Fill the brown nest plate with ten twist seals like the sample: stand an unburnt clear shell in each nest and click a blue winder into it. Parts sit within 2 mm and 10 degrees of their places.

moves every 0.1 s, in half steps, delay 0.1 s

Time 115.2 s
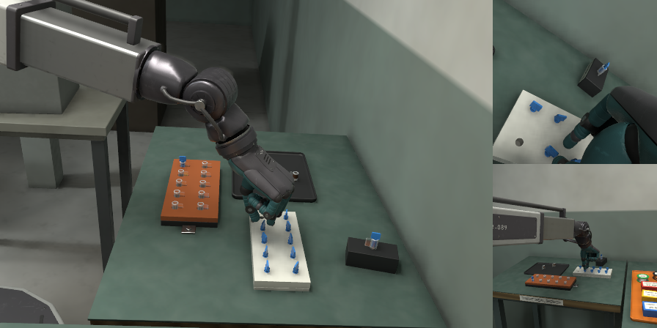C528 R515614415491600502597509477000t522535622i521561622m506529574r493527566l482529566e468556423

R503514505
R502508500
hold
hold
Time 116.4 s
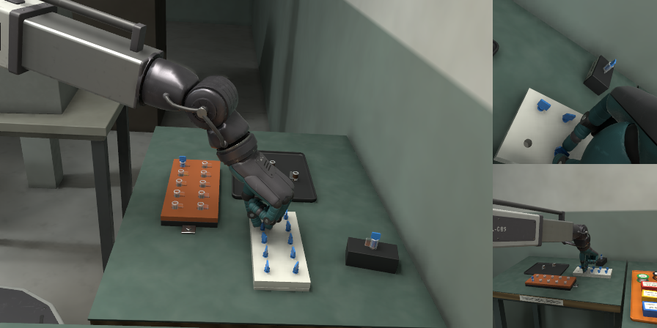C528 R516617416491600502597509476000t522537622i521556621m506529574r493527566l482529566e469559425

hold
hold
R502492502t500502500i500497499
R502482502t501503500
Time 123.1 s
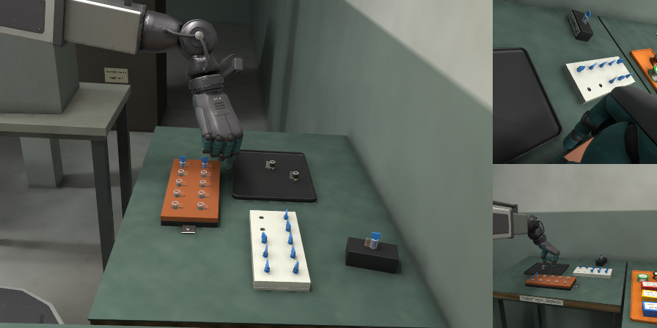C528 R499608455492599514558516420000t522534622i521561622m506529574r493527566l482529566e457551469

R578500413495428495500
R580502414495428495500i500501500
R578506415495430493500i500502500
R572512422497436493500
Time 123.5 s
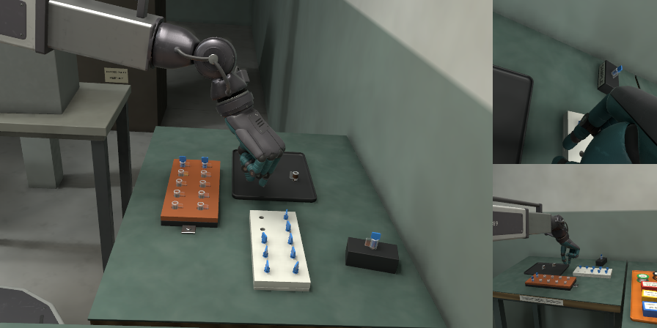C528 R515609436488599505591513460000t522534622i521560622m506529574r493527566l482529566e467551447

R562518433497444493500
R544518452499460496500
R526516470498476498500
R512510488500488498500
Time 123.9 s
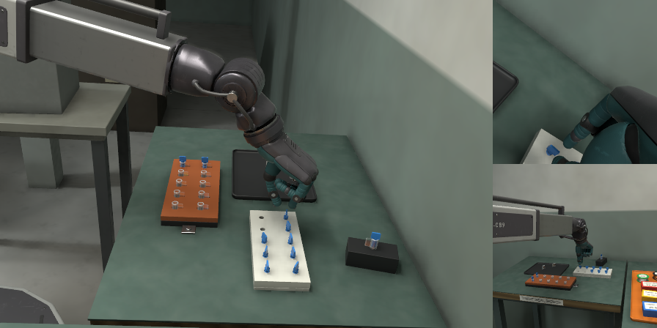C528 R526612424490599500599510494000t522534622i521561622m506529574r493527566l482529566e478555428

hold
hold
hold
hold
hold
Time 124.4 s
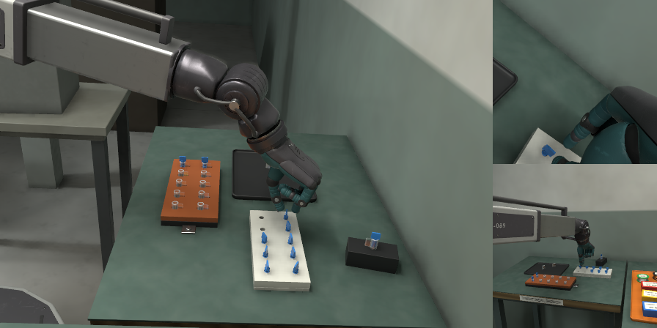C528 R527613423491600500600509498000t522534622i521561622m506529574r493527566l482529566e479556426

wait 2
R502510509500502500500
R501520516500504500500
R501522515
R501516506
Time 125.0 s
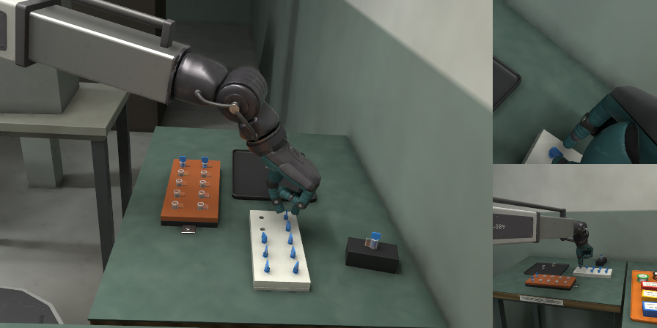C528 R527615425491600500599509496000t522534622i521561622m506529574r493527566l482529566e479558427

R502510502
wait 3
Rt499502500i500497499
hold
hold
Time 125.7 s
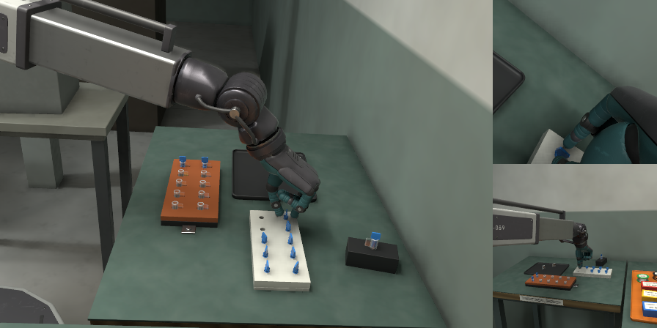C528 R527617425491600500599509496000t522535622i521561622m506529574r493527566l482529566e480560428

Rt500502500i500497499
Rt500502500
Rt500502500
Rt500502500i500497499
hold
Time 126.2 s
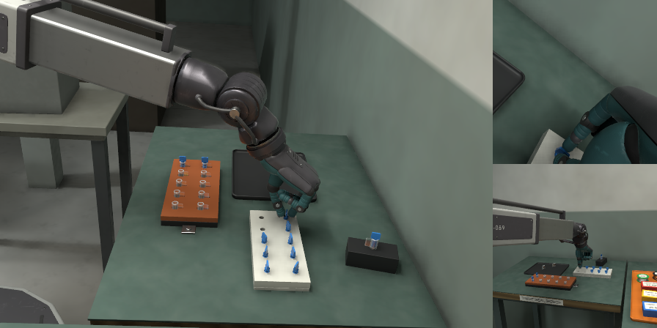C528 R527617425491600500599509496000t521538622i521556621m506529574r493527566l482529566e480560428

hold
R500490500t501502500i500497499
R500482500t501503499
R500472500t501504499
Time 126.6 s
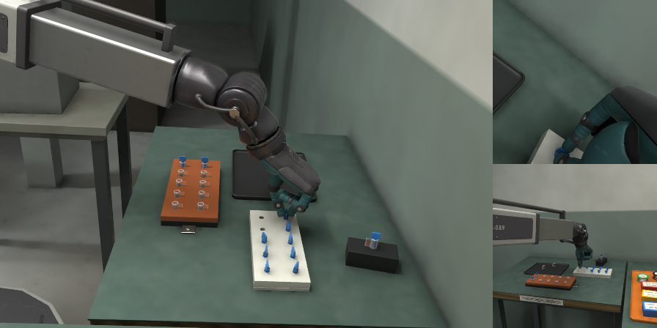C528 R527616425491600500599509496000t521538623i521555620m506529574r493527566l482529566e480559428

R500466502500502500500i500497499
R490456508500510500500t501504499
R477452516500518500500t501503499
R451466531500536500500
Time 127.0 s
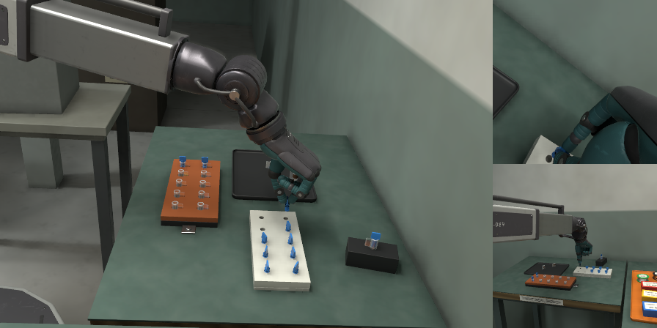C528 R526609426491600501599509493000t522539623i521554620m506529574r493527566l482529566e478553429

R428482545500552500500
R412492556500564502500
R405496561500570502500
R402500562500574502500
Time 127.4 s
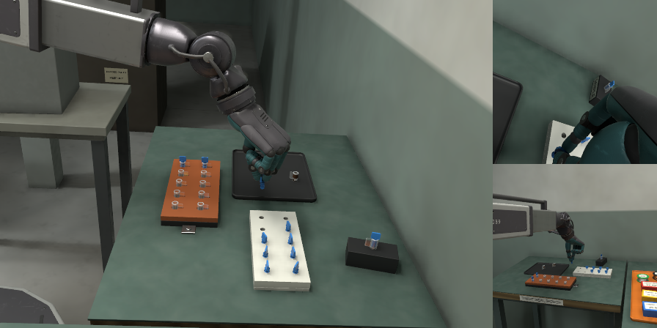C528 R512604435492600504591509460000t522539623i521554620m506529574r493527566l482529566e464548444

R402502562500574502500
R404504563500574502500
R404508563500572502500
R413512558500566502500
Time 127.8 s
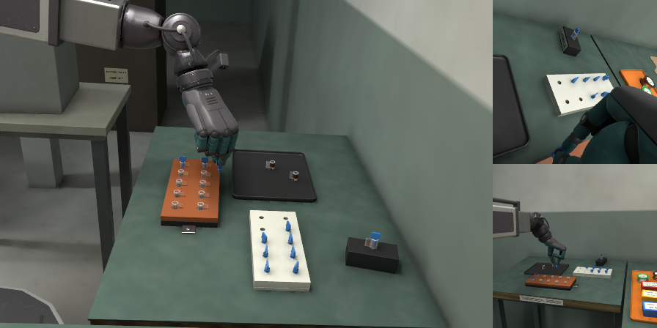C528 R492603448496600507557508419000t522539623i521554620m506529574r493527566l482529566e450548464

R427516551499558504500
R448516537499542504500
R469512522499526504500
R486508509
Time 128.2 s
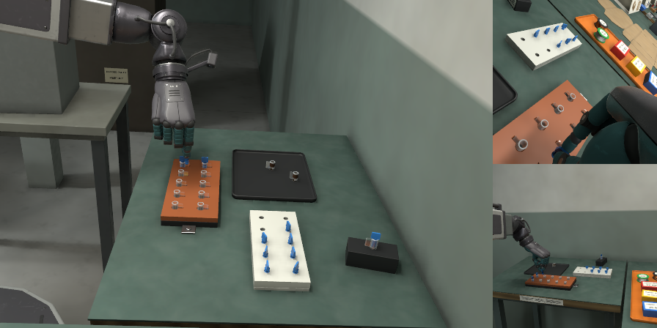C528 R476606459500600507520507402000t522539623i521554620m506529574r493527566l482529566e442550477

R497504504502504502500
hold
hold
R500510498510500502500
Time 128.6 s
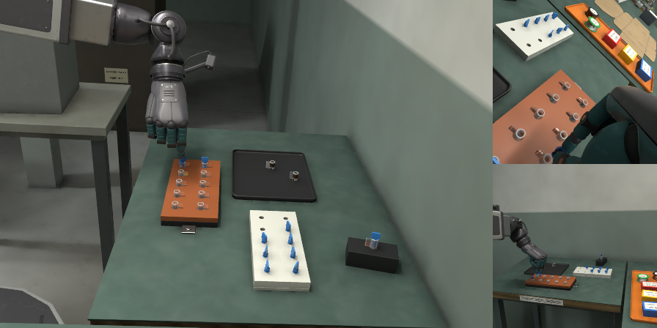C528 R474607460500600508514508401000t522539623i521554620m506529574r493527566l482529566e442550479

R501520496518500501500
R501520494514500501500
R502514498506500501500
R500512500
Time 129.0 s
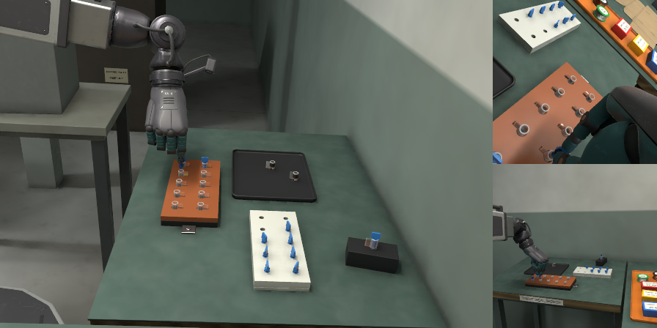C528 R474610460499599516514516402000t522539623i521554620m506529574r493527566l482529566e442551475

R500514500
R502516498
R502514498
R502512498
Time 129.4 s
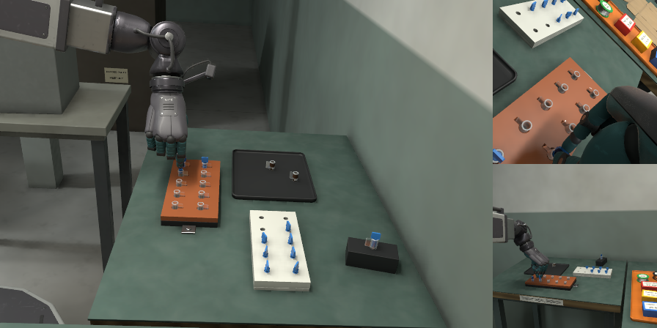C528 R474613460498599517514517402000t522539623i521554620m506529574r493527566l482529566e443553475

R502508500
hold
R500502500
hold
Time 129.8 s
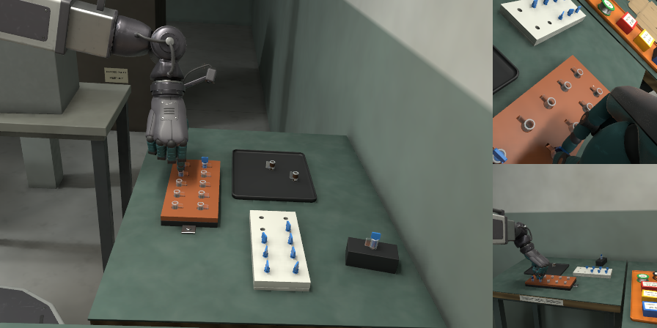C528 R474614460498599517514517402000t522539623i521554620m506529574r493527566l482529566e443555475

hold
Rt502498500i500503501
Rt503499499
Rt503499499
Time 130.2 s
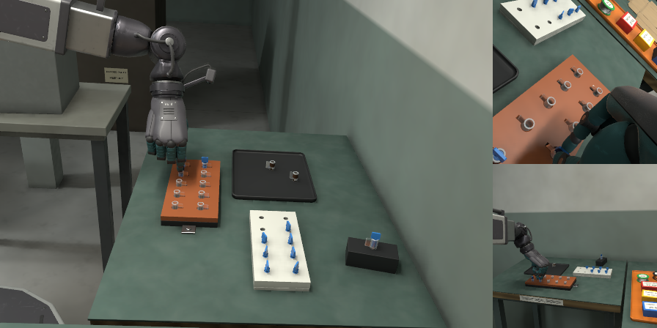C528 R474615460498599517514517402000t522539623i521555620m506529574r493527566l482529566e443555475

Rt501498500i500503501
Rt498497500
Rt497496501i499500500
Ri500499500
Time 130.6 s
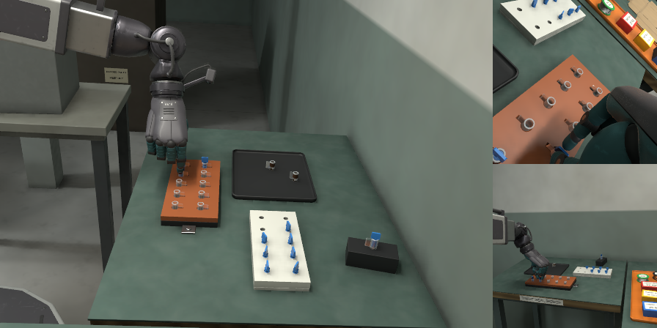C528 R474615460498599517514517402000t525537622i521559622m506529574r493527566l482529566e443555475

Ri500499500
hold
Rt499500500i500503501
Ri500502501
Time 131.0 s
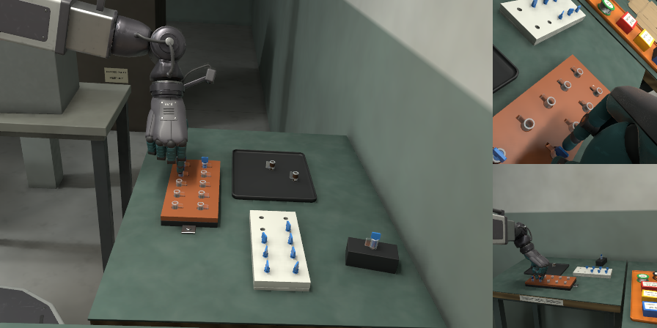C528 R474615460498599517514517402000t522534623i521559622m506529574r493527566l482529566e443555475

hold
R502498498i500501500
R502490498i500501500
R502480498500502500500
R508476489500508498500
R521478478498516498500
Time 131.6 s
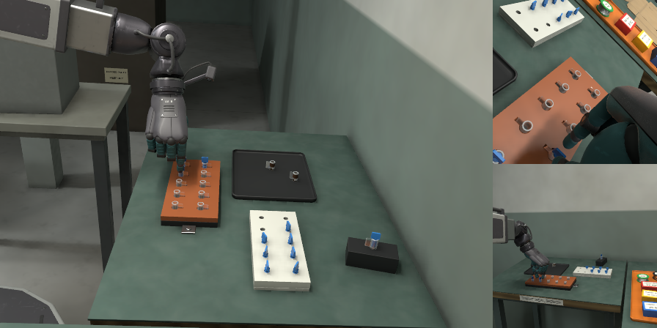C528 R474612460498599517513517402000t521534623i521561622m506529574r493527566l482529566e443553474

R537484458497532495500
R553490439497546493500
R564494425495556493500
R571496418493562495500
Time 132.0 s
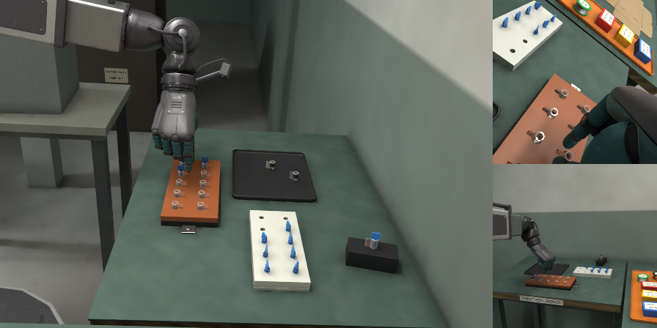C528 R481609451506599515492515401000t521534623i521561622m506529574r493527566l482529566e452551469

R573500417491564494500
R575502417491564494500
R575504417491564496500
R575508419491562496500
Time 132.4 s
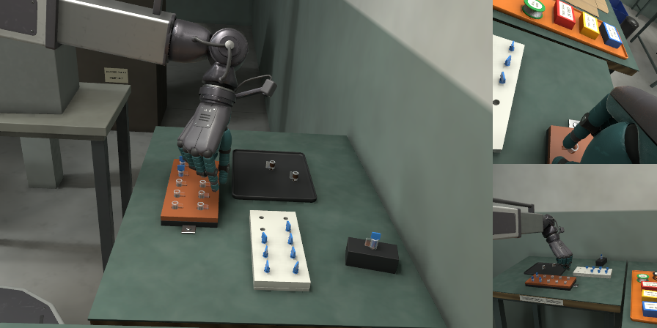C528 R496608433515599505449512415000t521534623i521561622m506529574r493527566l482529566e475552457

R568514426491556496500
R559518436492548498500
R541518455494534499500
R526516472496522499500
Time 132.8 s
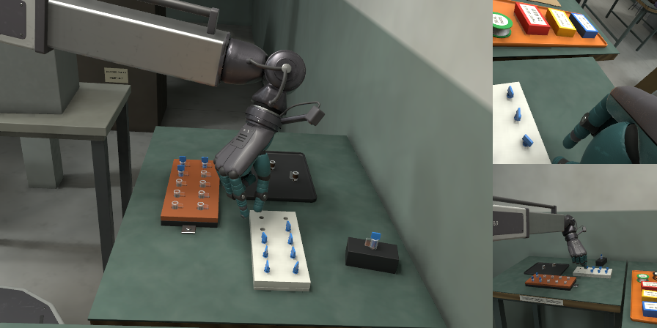C528 R511611417516598492419509442000t521534623i521561622m506529574r493527566l482529566e498556443

R511510488
hold
hold
hold
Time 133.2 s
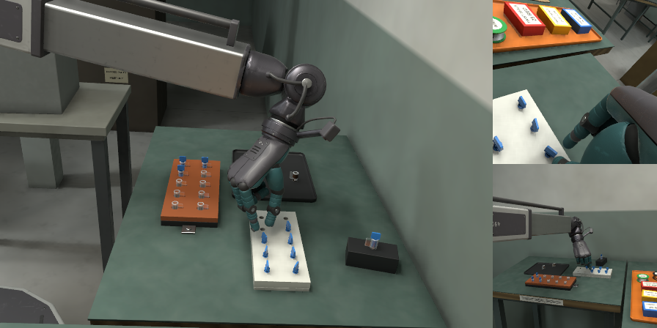C528 R514613413515598489414508450000t521534623i521561622m506529574r493527566l482529566e504558439

R503510493
R507520487
R506520489
R503514494
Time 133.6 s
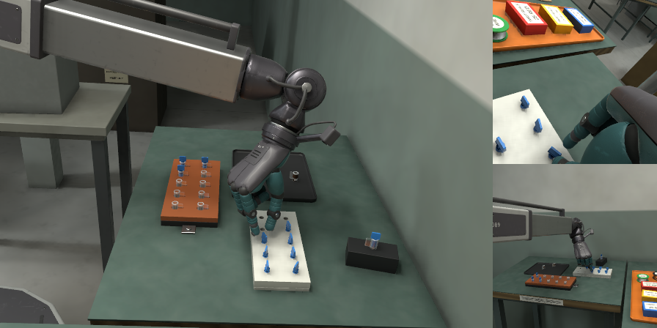C528 R514615412515598489414508450000t521534623i521561622m506529574r493527566l482529566e504560438

R502508498
hold
R500500500
hold
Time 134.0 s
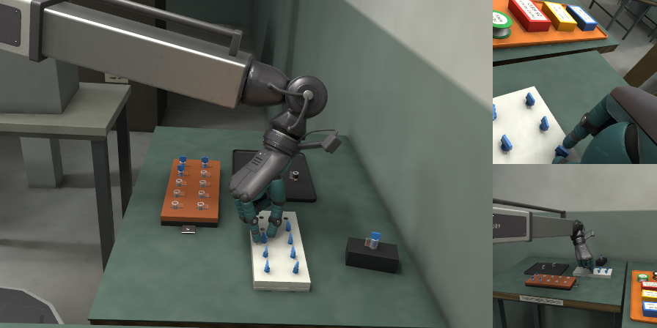C528 R515617411516598489414508450000t521534623i521561622m506529574r493527566l482529566e505562437

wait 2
Rt500502500i500497500
hold
Rt500502500
Rt500503500i500497500
Rt500503500
Rt500503500
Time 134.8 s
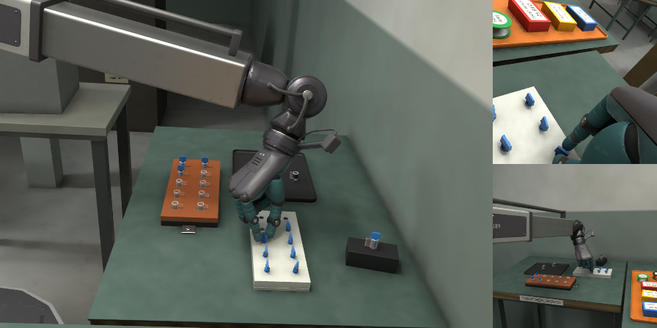C528 R515617411516598489414508450000t522537623i521557622m506529574r493527566l482529566e504562437

hold
hold
hold
R500492500
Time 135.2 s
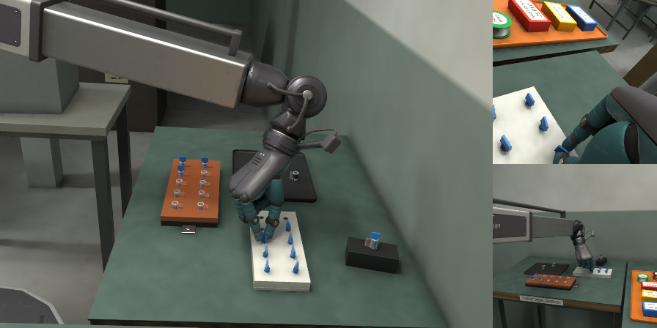C528 R515617411516598489414508450000t522539623i521556621m506529574r493527566l482529566e504562437

R500482500
R502472500
R502464502
R494456509500494500500
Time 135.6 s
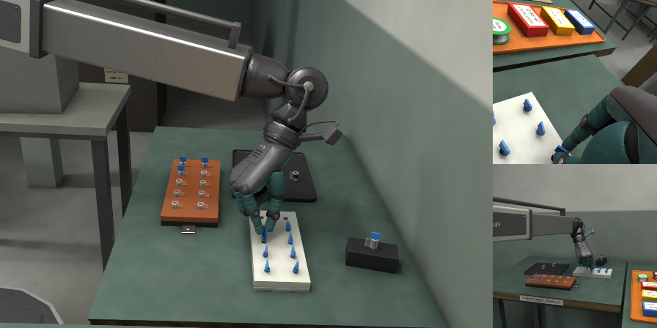C528 R515613411516598489414508450000t522539623i521556621m506529574r493527566l482529566e504559437

R486454522500484500500
R471466545500468500500
R458482567500454500500
R450492580498442500500
